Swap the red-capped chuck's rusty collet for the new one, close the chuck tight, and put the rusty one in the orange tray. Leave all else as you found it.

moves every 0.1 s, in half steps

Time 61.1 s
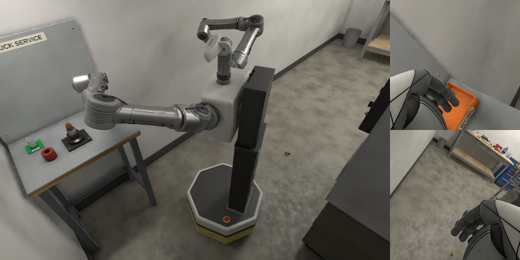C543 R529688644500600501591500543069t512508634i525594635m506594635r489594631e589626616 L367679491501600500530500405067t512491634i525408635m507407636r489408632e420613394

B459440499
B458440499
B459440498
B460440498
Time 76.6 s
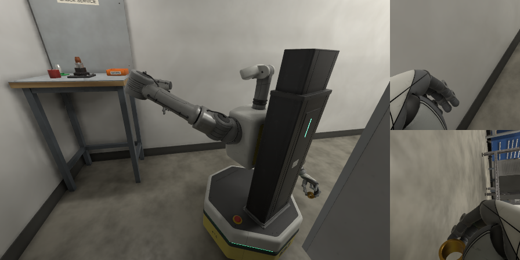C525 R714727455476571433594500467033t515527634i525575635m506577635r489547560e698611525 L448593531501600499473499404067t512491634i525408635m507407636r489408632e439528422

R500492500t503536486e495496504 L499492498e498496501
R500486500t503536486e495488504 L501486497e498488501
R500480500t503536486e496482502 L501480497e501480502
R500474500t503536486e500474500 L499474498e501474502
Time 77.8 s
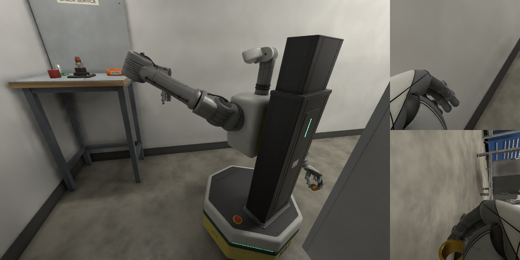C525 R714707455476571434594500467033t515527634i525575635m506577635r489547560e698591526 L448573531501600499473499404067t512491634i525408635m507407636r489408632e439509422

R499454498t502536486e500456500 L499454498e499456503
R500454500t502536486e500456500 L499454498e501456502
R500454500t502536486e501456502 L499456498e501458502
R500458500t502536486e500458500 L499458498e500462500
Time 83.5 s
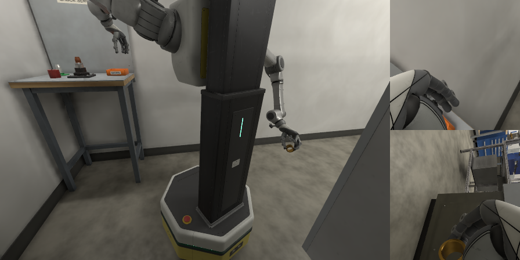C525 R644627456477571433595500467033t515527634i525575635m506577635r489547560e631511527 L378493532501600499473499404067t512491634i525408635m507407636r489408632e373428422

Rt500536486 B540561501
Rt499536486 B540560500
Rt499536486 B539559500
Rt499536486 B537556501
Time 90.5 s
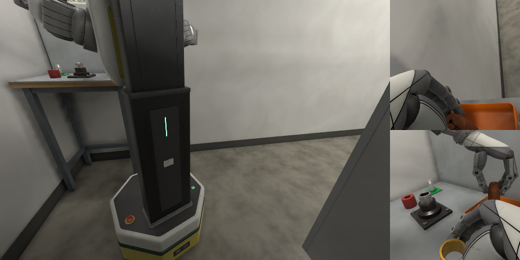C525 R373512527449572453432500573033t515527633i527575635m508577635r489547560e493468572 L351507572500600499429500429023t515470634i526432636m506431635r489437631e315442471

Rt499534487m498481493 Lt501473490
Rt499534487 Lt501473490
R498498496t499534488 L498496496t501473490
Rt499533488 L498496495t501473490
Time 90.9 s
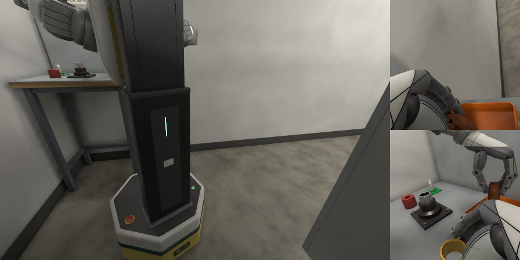C525 R373512527449572453432500573033t515527633i526575635m507577635r489547560e493468572 L351507572500600499429500429023t515470634i526431636m506431635r489437631e315442471

Rt499533488 Lt502472490i497519493
Rt499533488 Lt502471490
Rt499533488 Lt502471490m500511496
Rt499533488 Lt502471490i496519493
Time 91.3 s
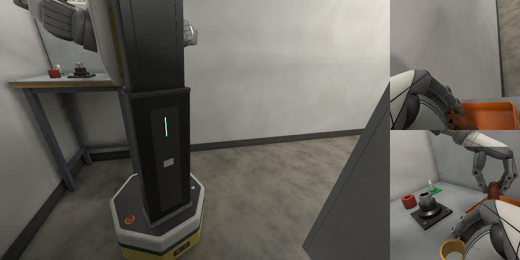C525 R373512527449572453432500573033t515527633i526575635m507577635r489547560e492468572 L351507572500600499429500429023t515470634i526432636m506431636r489437631e315442471

Rt499533488m500481493 L501504497t501472490m500510496
Rt499533488 L500520496t501473491
Rt499533488 L500538496t501473491
Rt499533488 L501548497t501473491i498518494e499528512
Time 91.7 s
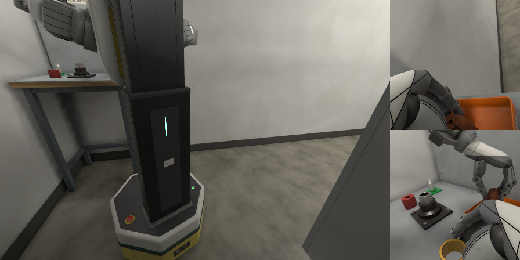C525 R373512527449572453432500573033t515527633i526575635m508577635r489547560e492468572 L351513572500600499429499429023t515471634i525431636m506431636r489437631e314444472

Rt499533488 L501548497t501473491e499528512
Rt499533488 L501534497t501473491e500522509
Rt499533488 L502522495t501473491i497518493e501516506
Rt499533488 Lt501474491e502508504
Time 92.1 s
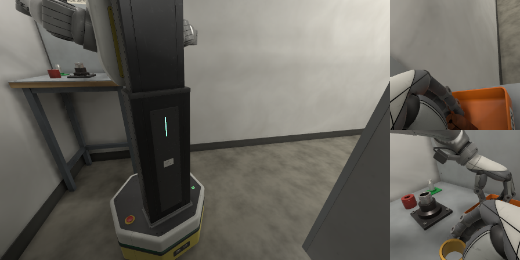C525 R373512527449572453432500573033t515527633i526575635m508577635r489547560e492468572 L351520572500600500429500429023t515471634i526432636m506431635r489437631e314448473

Rt499533488 Lt501474491m500509496
Rt499533488i497485496 Lt501473491
Rt500533488 Lt501472490
Rt500533488 L501502497t500482495i498511497m500506498
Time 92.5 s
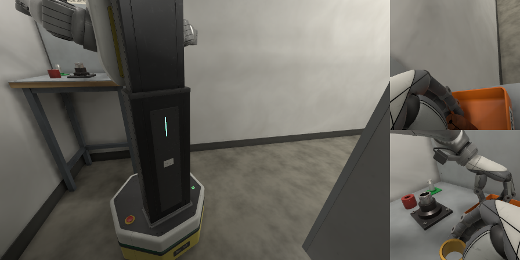C525 R373512527449572453432500573033t515527633i526575635m508577635r489547560e492468572 L351520572500600500429500429023t515471634i525432635m506432635r489437631e314448473

Rt500533488i498484496 L501500497500496500500t500497500i500502500m500501500
R501498497t500533488 L501500497500494500500t500501500i500499500m500499500r500499500
Rt500533488 L501500497500492500500
Rt500533488 L501500497500492500500i500499500m500499500r500498500
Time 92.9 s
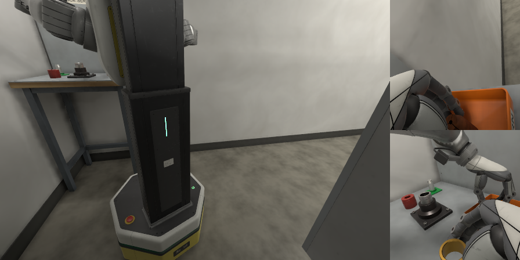C525 R373512527449572453432500573033t515527633i526575635m508577635r489547560e492468572 L351520572500600500433500426027t515474634i526431636m506430635r489437631e314447472

Rt500533488 L501498497500494500500t500500499i500499500m500499500r500498500
Rt500533488 L501486497500494500500t500503500i500496500m500495500r500495500
Rt500532488 L499458498t499506500i499491500m500491500r500489500
Rt500532489i498485496 L491430495503492501500t499509500i499489500m500489500r500486500e503466488
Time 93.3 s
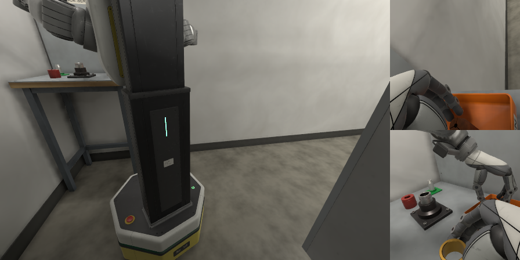C525 R373512527449572453432500573033t515527633i526575635m508577635r489547560e492468572 L351515572500600500435500424037t514477634i525424636m506424635r489429631e314444471

Rt500532489 L467412491503478501500t499509500i499488500m500489500r500488500e501446473
Rt500532489 L436418485500464500500t498509500i500489500m500489500r500487500e498442461
Rt500532489 L402450479500454500500t499509500i500490500m500490500r500486500e490454454
Rt500532488 L378484474500448500500t499505500e486466454
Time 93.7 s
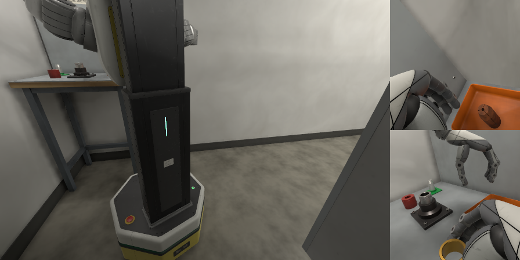C525 R373512527449572453432500573033t515527634i526575635m508577635r489547560e492468572 L335502568500600500459500409062t512489634i525411636m506410635r489412631e313432463

Rt500532488m499482493 L369498472500446500500e485476458
Rt500532489 L369500472500446500500e491478467
Rt500533488m499481493 L369500474500446500500e496482476
Rt500534488i497484496 L369498474499446503500e500484485
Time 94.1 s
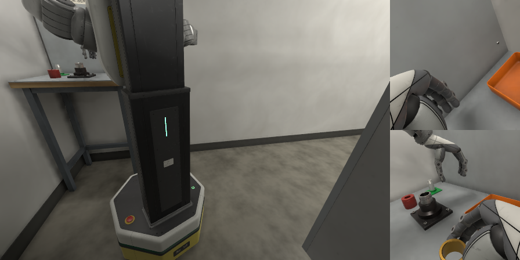C525 R373512527449572453432500573033t515527634i526575635m508577635r489547560e492468572 L307502563502600500498500400065t512490634i525409636m506409635r489408631e311426454

Rt500534488 L371500473499446503500e503488492
Rt501534488 L371502473499446503500
Rt501533488 L369502474499446503500e491516500
Rt500533488i498485495 L372504475501448502500e477538497
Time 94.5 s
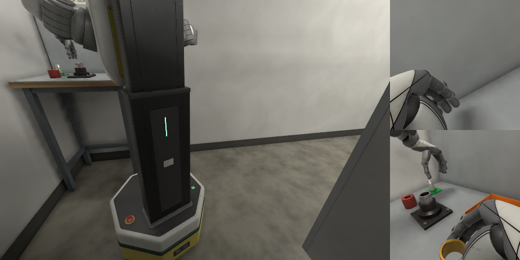C525 R373512527449572453432500573033t515527634i526575635m508577635r489547560e492468572 L279503557501600500536499407065t512490634i525409636m506409635r489408631e310425451

Rt500533488 L375512476502456504500e475548503
Rt500533488 L388516476500470504500e482546513
Rt501534488 L413514482499484503500
Rt501535486i498484495m498480492 L444508488
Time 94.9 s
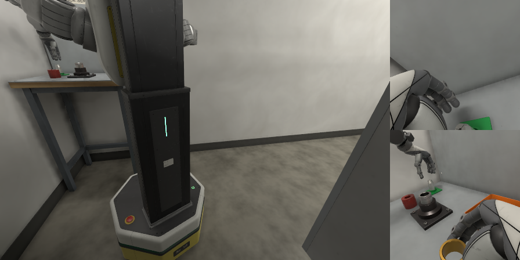C525 R372512527449572453432500573033t515527634i526575635m508577635r489547560e492468572 L258506553501600500553499415065t512490634i525409636m506409635r489408631e305434451

Rt501536486 L474504492
Rt501536486m499480492
Rt501536486
Rt501536486
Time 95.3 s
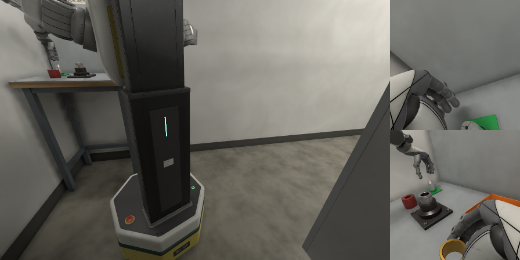C525 R373512527449572453432500573033t515527634i526575635m507577635r489547560e492468572 L256506552500600500553500415065t512490634i525409636m506409635r489408631e304436451

Rt501536486
Rt501536486
Rt501536486 L504498500
Rt501536486
Rt501536486
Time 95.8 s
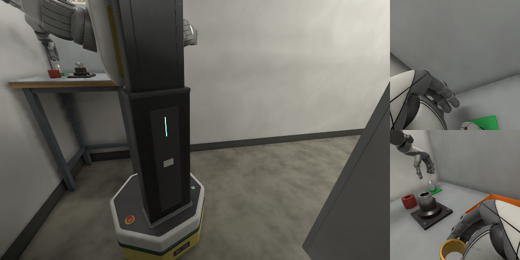C525 R373512527449572453432500573033t515527634i526575635m507577635r489547560e492468572 L256506553500600500553500415065t512490634i525409636m506409635r489408631e305436451

Rt501536486
Rt501536486
Rt501536486 Lt500497500m500501500r500501500
Rt501536486 L501514502t501494500i500503500m500505500r500505500
Rt501536486 L496534506t502491500i500507500m500508500r500508500
Rt501536486 L494548507t502489500i500510500m500510500r500510500
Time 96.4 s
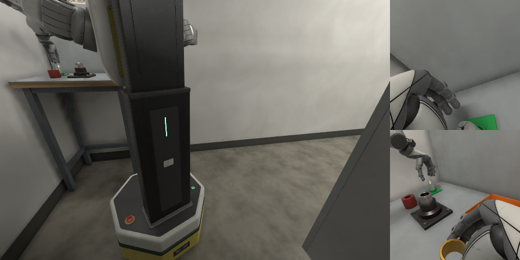C525 R373512527449572453432500573033t515527634i526575635m507577635r489547560e492468572 L255511554500600500553500415053t513483634i525413636m506414635r489414631e304438453

Rt501536486 L495552504t502489500i500511500m500511500r500511500e499534522
Rt501536486 L499542503t502490500i500511500m500511500r500511500e502526519
Rt502536486 L502530499t501491501i500511500m500511500r500511500e500522515
Rt502536486 L504514498t501491501i500511500m500511500r500511500e500516509
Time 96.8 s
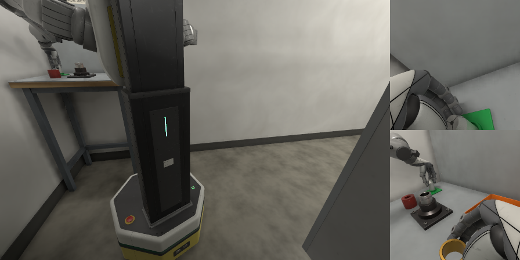C525 R373512527449572453432500573033t515527634i526575635m507577635r489547560e492468572 L254520555500600500553500415029t515472635i525427636m506428636r489428631e304442456

Rt502536486 Lt499503500i500507500m500505500r500505500e501510508
Rt502536486 Lt500496498i500504499m500501499r500505500
Rt502536486 L503500497t502480493i499510496m500504497r500504500
Rt502536486 L503498497t504466488i498515494m500507497
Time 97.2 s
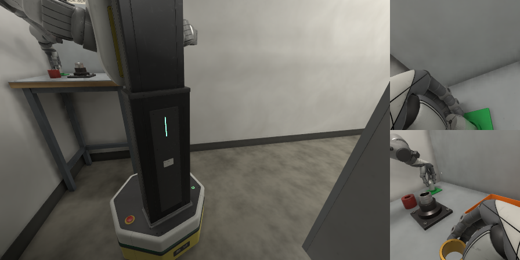C525 R373512527449572453432500573033t515527634i526575635m507577635r489547560e492468572 L254520555500600500553500415024t515471634i525431635m506430635r489434631e304443456

Rt502536486 L501490497t505460483i497520492m500510496
Rt502536486 L502468499t504462484i497521492m500511496
Rt502536486 L505438498t504464485i497523492m500513495
Rt502536486 L532412488t504464485i498524491
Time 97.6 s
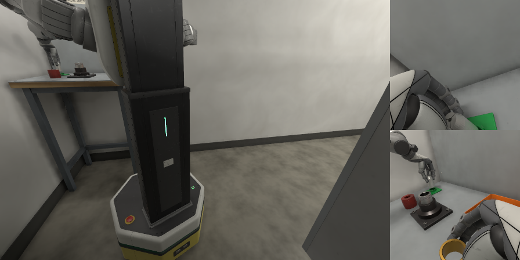C525 R372512527449572453432500573033t515527634i526575635m507577635r489547560e492468572 L255512555500600500553500415023t516468634i525429636m507429635r489436631e304440454

Rt502536486 L563402474t504465485i498523491e513428461
Rt502536486 L592414460t503467486i497522492m499512495e508428441
Rt502536486 L613432453t503468487i496520492m499512495e505440434
Rt502536486 L620448450t503469488i496520493e497460431
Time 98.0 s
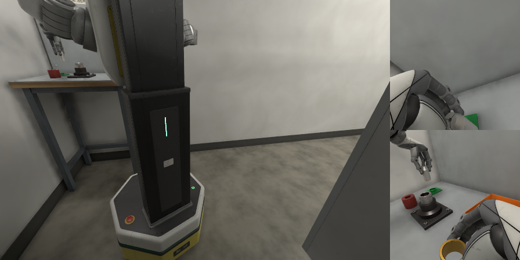C525 R373512526449572453432500573033t515527634i526575635m507577635r489547560e493468572 L275496547499600500553501415023t516468634i526430636m506429635r489436631e306425441

Rt502536486 L622454449499502498500t503470489i497520493
Rt502536486 L623472451t503470489
Rt502536486 L621494452t503471489i497519493m500511496
Rt502536486 L600508459t503471489
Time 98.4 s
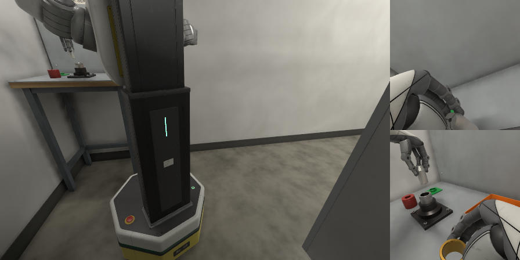C525 R373512527449572453432500573033t515527634i526575635m507577635r489547560e492468572 L299493537499600501553501415023t515469634i526430636m506429635r489436631e306419429

Rt502536486 L575514468t503471489
Rt502536486 L545510482t503471489
Rt502536486 Lt503471489e505496506
Rt502536486 L504498498t503471489
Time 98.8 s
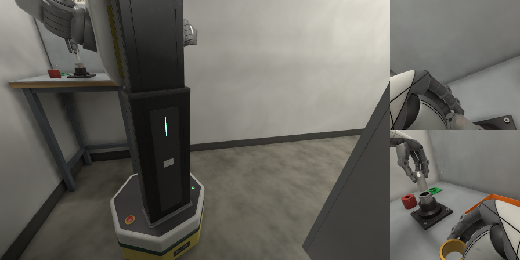C525 R372512527449572453432500573033t515527634i526575635m507577635r489547560e492468572 L307495534500600500553500415023t515469634i526430636m506429636r489436631e306418427

Rt502536486 Lt503471490
Rt502536486 Lt503471490
Rt502536486 L500506500490500493500t503472490
Rt502536486 L497516503479500488500t503472489
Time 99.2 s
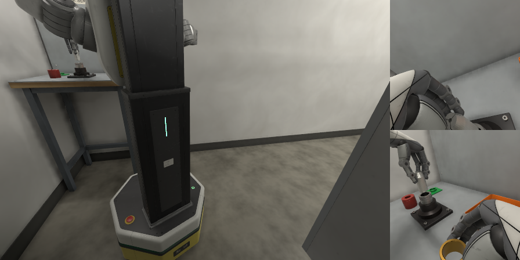C525 R373512526449572453432500573033t515527634i526575635m507577635r489547560e492468572 L306496534503600495552494415023t515469634i526430636m506429636r489436631e307418428

Rt502536486 L500520504480500489500t503472490
Rt502536486 L502516504489500494500t503472490
Rt502536486 L500508500497500499500t503472489
Rt502536486 L500502500503500501500t503472489
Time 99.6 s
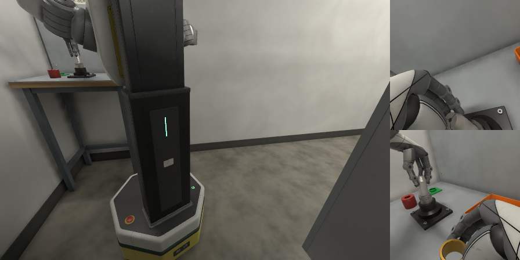C525 R373512527449572453432500573033t515527634i526575635m507577635r489547560e492468572 L306500535507599488552486416023t515469634i526430636m506429636r489436631e308418433

Rt502536486 L501502497510500507500t503472489
Rt502536486 L504502494516500510500t503471489m500511495
Rt502536486 L507502490516500510500t503471489e492506482
Rt502536486 L508504488514500507500t503470489i496519493e492508486
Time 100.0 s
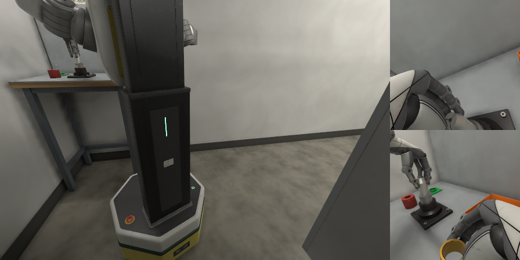C525 R373512527449572453432500573033t515527634i526575635m507577635r489547560e492468572 L306501534501600498553497415023t515469634i526430636m507429635r489436631e306419430

Rt502536486 L507502492t503470489i496520493m500512495
Rt502536486 Lt503470489
Rt503536486 Lt503469488
Rt503536486i498484496 Lt503469488
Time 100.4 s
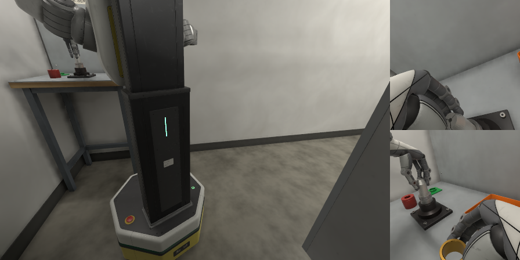C525 R372512527449572453432500573033t515527634i526575635m507577635r489547560e492468572 L307502534500600500553500415023t515469634i525430636m507430635r489436631e305420428

Rt503536486 Lt503470489
Rt503536486 Lt503470489
Rt503536487 Lt503470489
Rt502535487 L503494497t503470489
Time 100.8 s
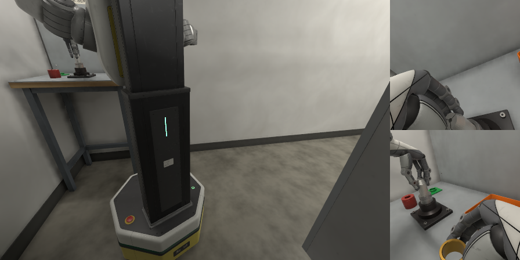C525 R372512527449572453432500573033t515527634i526574635m507577635r489547560e492468572 L307501534501600500553500415023t515469634i525430636m507430635r489436631e305420428

Rt502535487i497485496 Lt503470489
Rt502534488i497486496m499481493 Lt503470489
Rt502533488 Lt503470489
Rt502533488 Lt503470489
Rt502533488 L501500497t503470489
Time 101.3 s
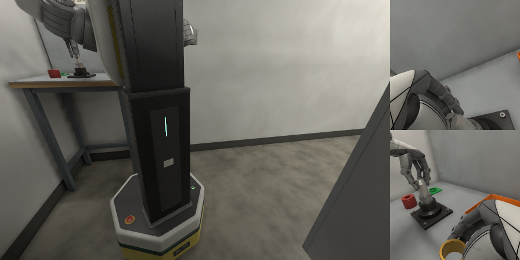C525 R372512527449572453432500573033t515527634i525575635m507577635r489547560e492468572 L307501534500600500553500415023t515469634i525430636m507430635r489436631e305420428

Rt502533488 L501512497t503470489
Rt502534488 L503522497t503470489
Rt502534488 L503522497t503470489
Rt502534488 L503514497t503470489
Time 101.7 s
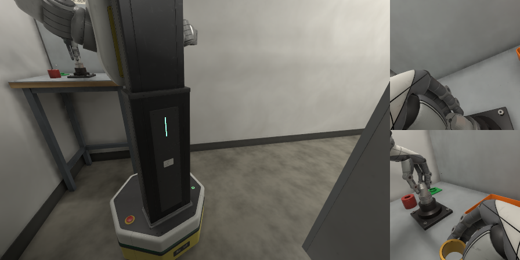C525 R372512527449572453432500573033t515527634i525575635m507577635r489547560e492468572 L307505534500600500552500415023t515469634i525430636m507430635r489436631e304422429

Rt502533488 L503508497t503470489
Rt502533488 L503502497t503470489
Rt502533488 L501502497t503470489
Rt502534488 Lt503470489
Rt502534488 Lt503470489
Rt502534488 Lt503470489
Rt502534488 L501504497t502481494i499512496m500507497
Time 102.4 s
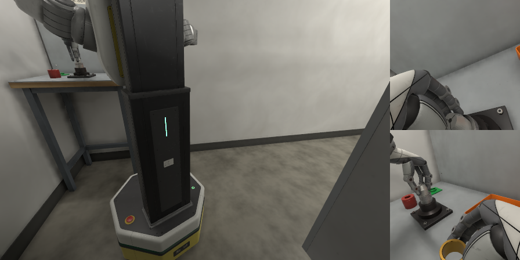C525 R373512527449572453432500573033t515527634i525575635m507577635r489547560e492468572 L307506534500600500552500415023t515469634i525430636m507430635r489436631e304423429

Rt502534488 L501502497500502500500t500497500i500502500m500501500
Rt502533488 L501502497500506500500t500501500i500499500m500499500r500499500
Rt502533488 L501502497500508500500
Rt502534488 L501502497500508500500t500500499i499499500m500499500r500498500
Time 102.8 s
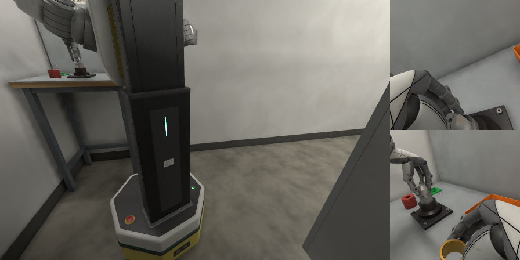C525 R373512527449572453432500573033t515527634i525575635m507577635r489547560e492468572 L307507534500600500549500413027t515471634i525428636m507428635r489435631e303423429

Rt503534488 L501498497500506500500t500500499i500499500m500499500r500498500
R493492499502500499500t503534488 L501486497500506500500t500503500i500496500m500496500r500495500e497506497
R468478502t503534488 L501460497t499508500i500492499m500491500r500489500e499500492
R437462507503500497500t503534488 L487442491500502500500t498510500i500490499m500490500r500489500
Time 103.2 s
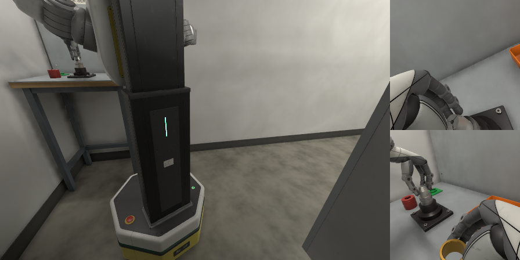C525 R370510527449572453432499573033t515527634i525575635m507577635r489547560e489467572 L307503534500600500546500411034t515474634i525424636m507424635r489430631e303423427

R409446508503500497500t503534488 L452446476500508500500t498510500i500490500m500489500r500488500
R390436510505500498500t503534488 L416468461500514500500t498510500i500490500m500490500r500487500
R382436512505500498500t503533488 L393498452500516500500t498510500i500490500m500489500r500485500
R376444512505502498500t503533488 L390526451500516500500t498511500i500489500m500489500r500486500e483528462
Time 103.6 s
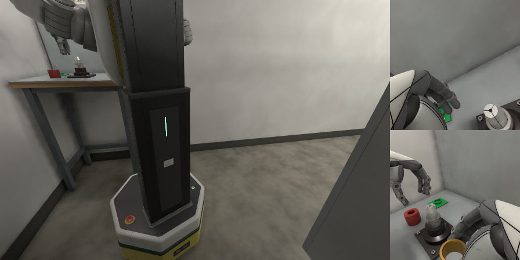C525 R348499530452575455431500573033t515527634i525575635m507577635r489547560e469460571 L291497527500600500538500408060t512487634i525411635m507410635r489413631e301425416

R372460514505502498500t503534488 L403554456500518500500t498511500i500489500m500489500r500487500e482532480
R372480514505502498500t503534488 L425566466498516501500t498511500i500489500m500489500r500489500
R376496512504502498500t503534488 L447562476499512503500t499507500i500493500m500494500
R388504509504502498500t503534488 L469544485501508502500r500496500
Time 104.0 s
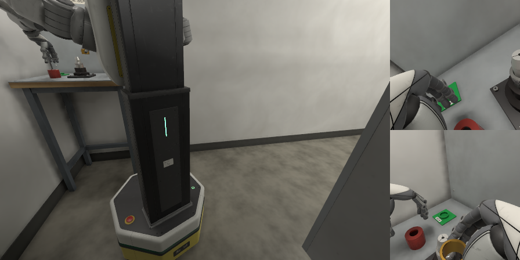C525 R324494532454578457432500573033t515527634i525575635m507577635r489547560e444458563 L275508520501600500528499404084t511499634i525399635m507398635r489399631e297431412

R413506507t503534488 L490520492
R443504504503502503500t503533488
R477500504t503533488
Rt503533488
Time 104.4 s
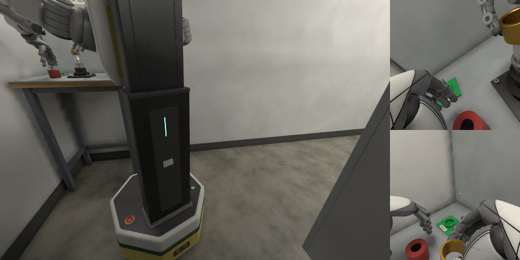C525 R306495533455579459432499573033t515527634i525575635m507577635r489547560e432460557 L272513518500600500526500403087t510501634i525397635m507397635r489397631e297433411

Rt503534488 L504498500
R502498499t503534488
Rt503534488
Rt503534488
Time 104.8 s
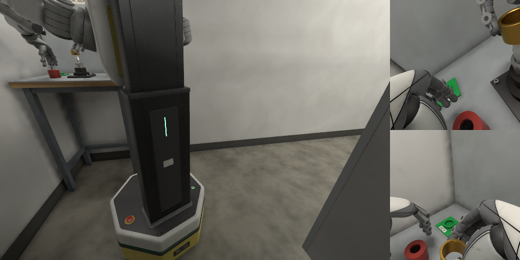C525 R306495533454579459432499573033t515527634i525575635m507577635r489547560e432460557 L272513518500600500526500403087t510501634i525397635m507397635r489397631e297433412

R504496500t503534488
R507494501t503533488
Rt503533488
Rt503534488i499486496
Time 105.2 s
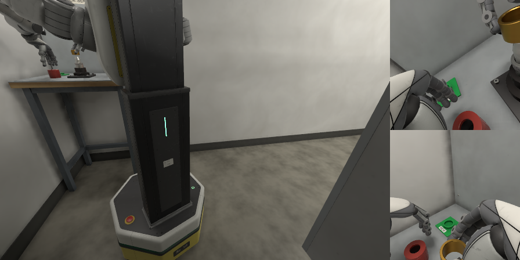C525 R307495533454579459432499573033t515527634i525575635m507577635r489547560e432460558 L272513518500600500526500403087t510501634i525397635m507397635r489397631e297433412

Rt503534488
R502498499t503534488 Lt500499500i500501500m500501500r500501500
R503506501501500497500t503533488 L502514505t501496500i500505500m500504500r500504500
R503518501505500496500t503533488m498481492 L502534510t501493500i500508500m500508500r500507500
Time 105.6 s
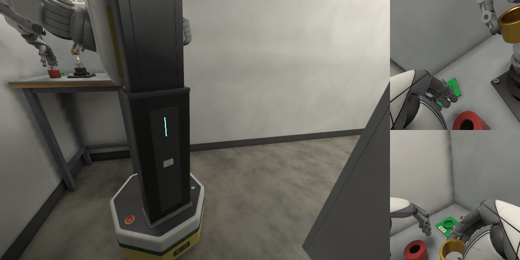C525 R307496534455579459432499573033t515527634i526574635m508577635r489547560e432460557 L272514519500600500526500403085t510499634i525399635m507398635r489398631e296433412

R503528501t503533488 L501548511t502490500i500510500m500510500r500510500
R502530499t503533488 L501550508t502489500i500511500m500511500r500511500
R504528498t503534487 L503542503t502489500i500511500m500511500r500511500
R505526498t503535487i498486496m500481493 L504530500t502489500i500511500m500511500r500511500
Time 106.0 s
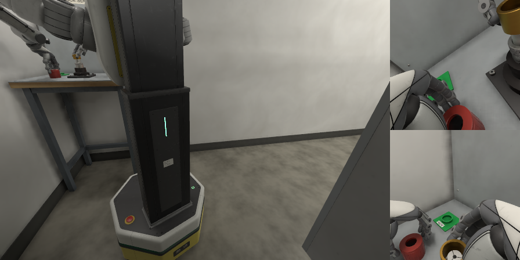C525 R306502534456581461432498573033t515527634i526574635m506577635r489547560e431463557 L272524521500600500526500403060t512487634i525412635m507411635r489411631e295438416

R504524500t503535487 L504516500t502490500i500511500m500511500r500511500
R504518500t503535487 Lt500498500i500502500m499500500r500505500
R504512500t503535487 Lt501482498i499508499m500503499
R503508501t503535487 Lt503467492i498515496m500506497
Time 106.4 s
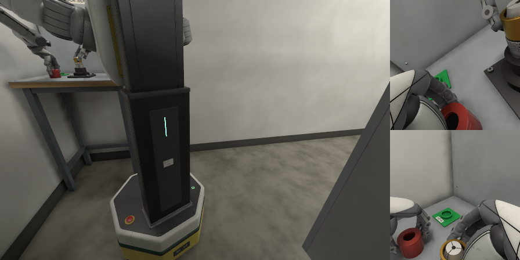C525 R307507534456581461432498573033t515527634i526574635m506577635r489547560e431465558 L272526521500600500526500403053t513485634i525417636m506416636r489420632e294439417

R502504499t503534487 Lt504460489i498520495m500510497
R502504499t503534487 Lt503462489
Rt503534487 Lt503461489i498525495m500515497r500504500
Rt503535487 Lt503462489
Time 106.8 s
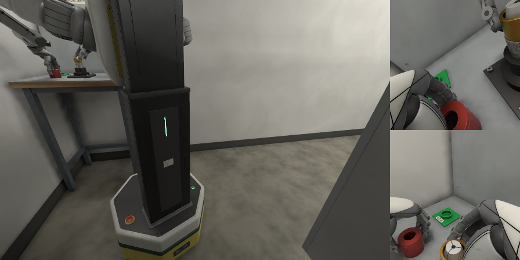C525 R307507534456581461432498573033t515527634i526574635m506577635r489547560e431465558 L272526521500600500526500403050t513481634i526416635m506415635r489420632e294439417

Rt503535487 Lt503462488
Rt503535487 Lt503461488
Rt502530490i498488497m500483494 L504500498t503461488
Rt501513497i499495499m500493498 Lt503461488
Rt500499500i500501500m499500500 Lt503461488
R502502499m500501500 Lt503462488
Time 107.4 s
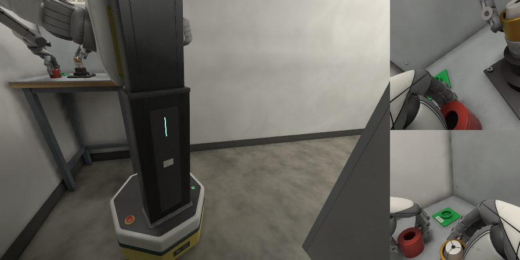C525 R307507534456581461432498573035t515526634i526575635m507577635r489547560e431465558 L272526521500600500526500403049t513481634i526417636m507416635r489423631e294439417

R504500498i500501500m500501500 Lt503462488
R504498498t500500499i500501500 Lt503462488
R504492498t500499500i500502500m500502500 Lt503462488i496525494
R502470499t499494500i500506500m500506500r500499502 Lt503462488
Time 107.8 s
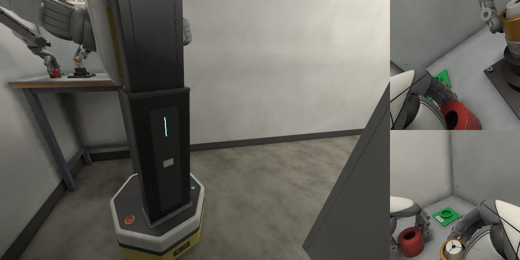C525 R307507534456581461432498573038t514524633i526577635m507579635r489547560e431465558 L272526521500600500526500403049t513481634i526417636m507416635r489423631e294439417

R506442499t498490500i500509500m500511500r500498505 L504498498t503462488
R538430500t498489500i500511500m500511500r500499506 L502478499498498501500t503461488
R577434500t498490500i499510500m500509500r500499506 L502450499498492501500t503462488
R609454503500500500500t499494500m500504500r500499505 L505424502501464502500t503461488e504490485
